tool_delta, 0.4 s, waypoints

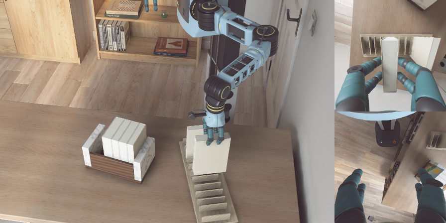R -79 793 1644, 0 100 0, 24 0 -97, 112, tips 19 -66 131, 19 66 131, -19 66 131, -19 -66 131. L 163 1032 1063, 0 100 -1, -13 0 99, 25, tips 18 20 131, 19 -22 131, -19 -21 131, -19 20 131. Base. Camera 1299, 0 65 76, 100 0 0

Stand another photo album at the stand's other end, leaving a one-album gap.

R500500500500500500500 L506501397499500498485t500476489i500536480m500536480r500466482 B500500500
